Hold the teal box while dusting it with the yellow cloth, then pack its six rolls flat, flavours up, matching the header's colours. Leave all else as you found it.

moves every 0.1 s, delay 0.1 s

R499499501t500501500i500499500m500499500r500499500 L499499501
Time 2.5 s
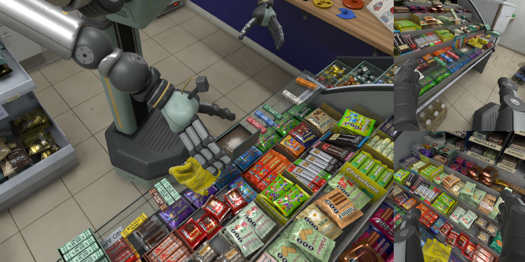C553 R516623339581551473478484404126t500425645i523574647m500574647r477574647e390557379 L564669486483530406402493516126t500576645i523426647m500426647r477426647e523648608

Rt500497498i500497500m500497500r500497500
Rt500502500i500491502m500491502r500482505
Rt500504501i500490503m500490503r500482505
Rt500505501i500490502m500490502r500482504
Rt500506501i500492501m500492501r500481502
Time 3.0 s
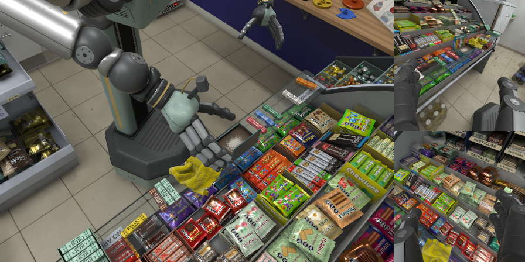C553 R516623339581551473478484404121t500427645i523565649m500565649r477559651e390556379 L564669486483530406402493516126t500576645i523426647m500426647r477426647e523648608

Rt500505501i500494500m500494500r500481501
Rt500506501i500494500m500494500r500481500
Rt500507501i500494500m500494500r500482499
Rt500507501i500494500m500494500r500482498
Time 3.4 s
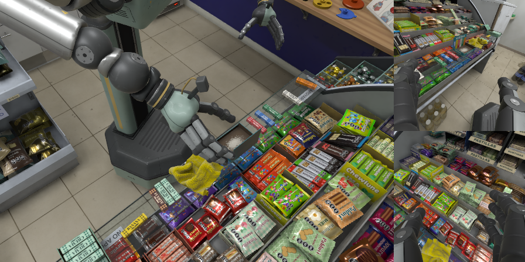C553 R516623339581551473478484404108t500432646i523558649m500558649r477540652e390556379 L564669486483530406402493516126t500576645i523426647m500426647r477426647e523648608

Rt500508500i500494499m500494499r500482497
Rt500508500i500495499m500495499r500482496
Rt500509500i500495499m500495499r500483495
Rt500510499i500495499m500495499r500483494
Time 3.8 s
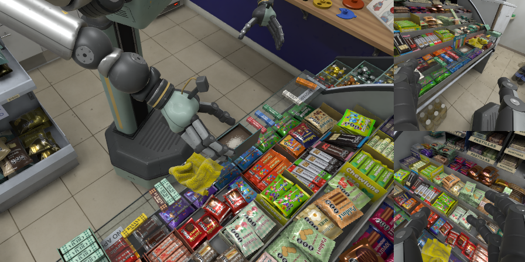C553 R516623339581551473478484404090t500441647i523549648m500549648r477516649e390556379 L564669486483530406402493516126t500576645i523426647m500426647r477426647e523648608

Rt500511498i500495498m500495498r500484493
Rt500511498i500495498m500495498r500484492
R498498501i500497499m500497499r500485491
Rr500486491
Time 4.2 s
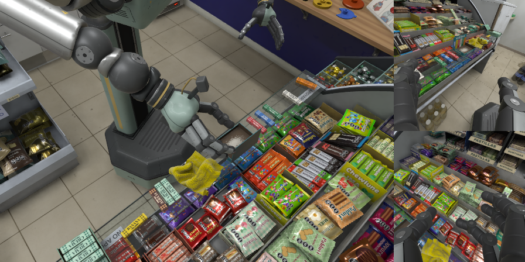C553 R516623339581551473478484404072t500453645i523543647m500543647r477497640e390556379 L564669486483530406402493516126t500576645i523426647m500426647r477426647e523648608

Rr500488491
Rr500491492
Rr500494493
Rr500496494
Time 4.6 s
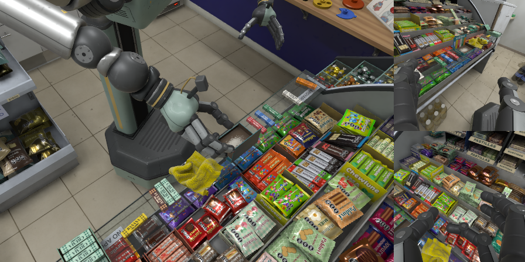C553 R516623339581551473478484404069t500455645i523543647m500543647r477483630e389556380 L564669486483530406402493516126t500576645i523426647m500426647r477426647e523648608

Rr500498494 Lr500495498
Rr500498495 Lr500485492
Rr500498495 Lr500481490
Rr500498494 Lr500478486
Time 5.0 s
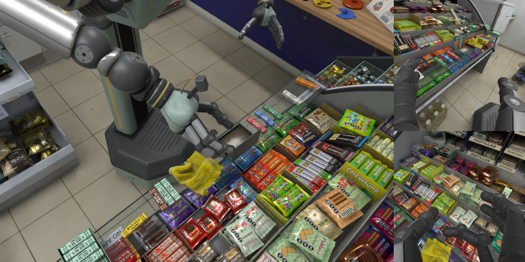C553 R516623339581551473478484404069t500455645i523543647m500543647r477480623e389556380 L564669486483530406402493516126t500576645i523426647m500426647r477418643e523648608

Lr500484489
Rr500499495 Lr500490492
Rr500499495 Lr500495496
Rr500499494
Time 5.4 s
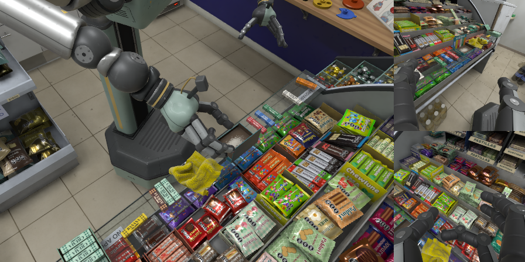C553 R516623339581551473478484404069t500455645i523543647m500543647r477478618e389556380 L564669486483530406402493516126t500576645i523426647m500426647r477400631e523648608

Rr500499494
R499496501r500500494e501497499 L500496500e501497499
R499490501r500500495e501491499 L500490500e501491499
R499483501r500500495e501484499 L499484501e500484500
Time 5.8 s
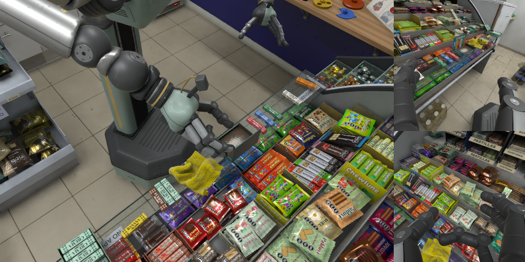C553 R516622339581551473478484404069t500455645i523543647m500543647r477477610e389556380 L565668486483530406402493516126t500576645i523426647m500426647r477397629e524647608

R499478501r500500494e501480500 L499478501e500480500
R499474501r500500494e500478501 L499474501e501479500
R499474501r500500495e500478501 L499474501e501478500
R499478500r500501495e501480499 L499479501e500479500
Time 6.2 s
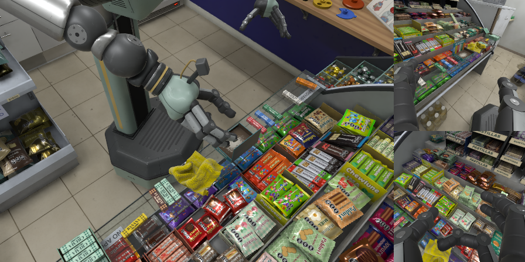C553 R516612340581551473478484404069t500455645i523543647m500543647r477477603e389547380 L564657486483530406402493516126t500576645i523426647m500426647r477397629e524639608

R500477500r500501495e501480499 L499478500e501479500
R500479501e501481499 L499480500e500481499
R499480501e501480499 L499480501e500481499
R499480501e501480499 L499479501e500480499
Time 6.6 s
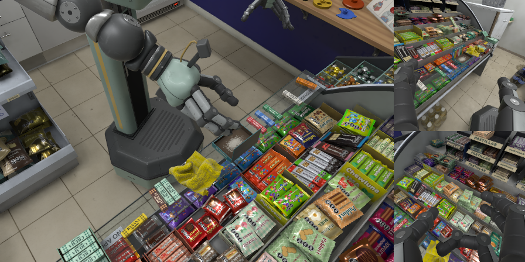C553 R516603339581551473478484404069t500455645i523543647m500543647r477478598e389538380 L564649486483530406402493516126t500576645i523426647m500426647r477397629e524630608

R499479501e500480499 L499480501e501480500
R499480501e500481499 L499480500e501480500
R499479501e500480499 L500479500e501480499
R499478501e500479499 L500478501e500480499
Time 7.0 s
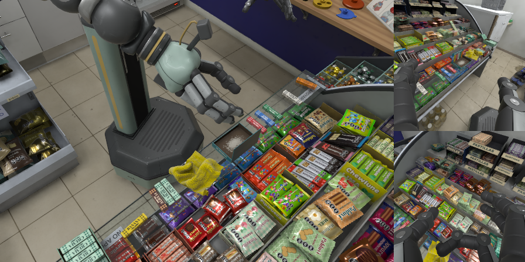C553 R516594340581551473478484404069t500455645i523543647m500543647r477478597e389529380 L564640486483530406402493516126t500576645i523426647m500426647r477397629e524621609

R499477501e501478500 L499478501e500479500
R499479501e501480499 L498480501e500480500
R499482501e501482498 L499483501e500481499
R499488500e501486496 L500488501e500484499
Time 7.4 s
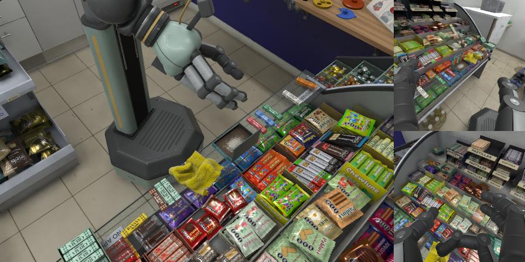C553 R516585340581551473478484404069t500455645i523543647m500543647r477478597e389520380 L564631486483530406402493516126t500576645i523426647m500426647r477397629e524612608

Re501493497
hold
hold
hold
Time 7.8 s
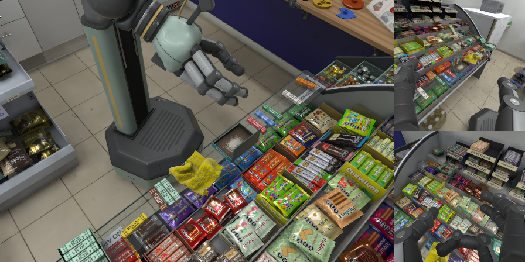C553 R516583339581551473478484404069t500455645i523543647m500543647r477478597e390516379 L565629486483530406402493516126t500576645i523426647m500426647r477397629e523608608

hold
B500500499
B501501493
R499499501 B503502481
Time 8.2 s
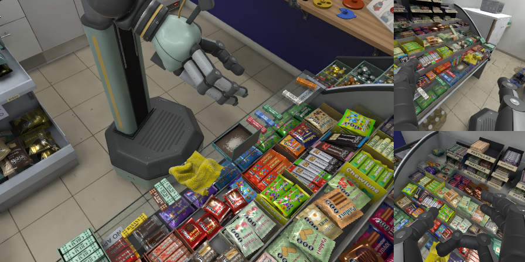C553 R515583339581551473478484404069t500455645i523543647m500543647r477478597e389516380 L564629486482530406402493516126t500576645i523426647m500426647r477397629e524608608

B505503467
B507504455
L499499500 B509505445
B510506437
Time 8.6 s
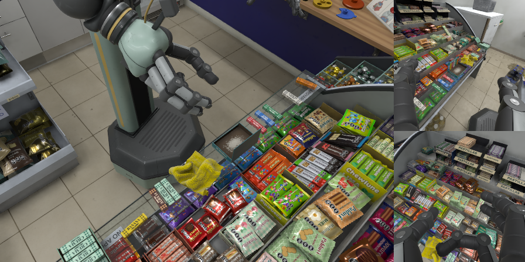C553 R500583333578551464467484407069t500455645i523543647m500543647r477478597e381516385 L565629473472530409404493527126t500576645i523426647m500426647r477397629e536608601

B511507430
B512507426
B512507425
B511506429
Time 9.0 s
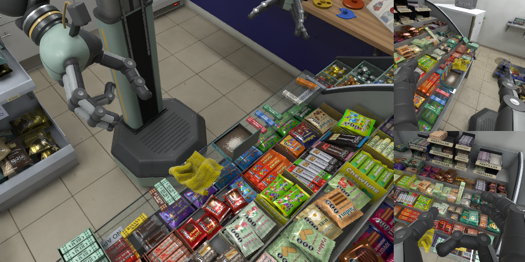C553 R468583325568551448448484416069t500455645i523543647m500543647r477478597e364516402 L562629448453530417412493547126t500576645i523426647m500426647r477397629e560608580

B510506434
B510505439
B508505448
B506504459
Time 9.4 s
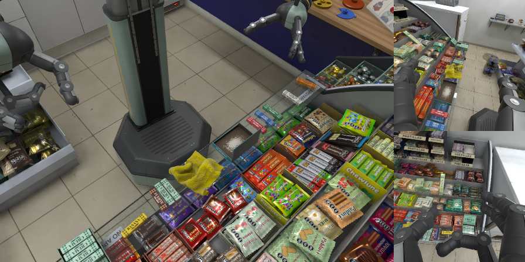C553 R439583324557551436432484428069t500455645i523543647m500543647r477478597e351516420 L554629426438530428423493564126t500576645i523426647m500426647r477397629e579608555

B504503472
B503501486
hold
hold
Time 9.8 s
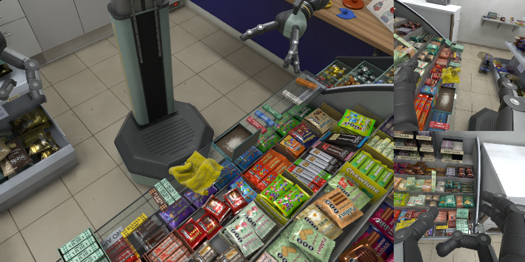C553 R428583325552551432427484433069t500455645i523543647m500543647r477478597e346516430 L551629418433530433428493569126t500576645i523426647m500426647r477397629e586608542

hold
hold
R501500502501501498500 L500500501
R502500502503503496500
R503501503507506492500 L500501500500500499500
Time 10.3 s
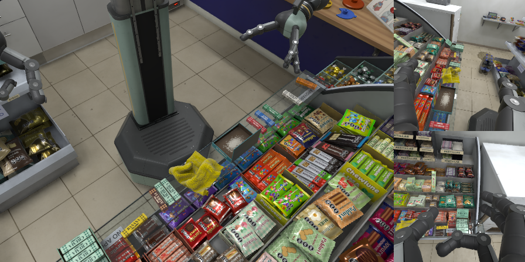C553 R428583325552551432427486433069t500455645i523543647m500543647r477478597e346516429 L551629418433530432428493569126t500576645i523426647m500426647r477397629e586608542

R505502505510509488500 L501502500
R508504506514512484500 L501504500501501499500
R509506507517514480500 L501505500501501499500
R511507508519517477500 L502506500501500498500
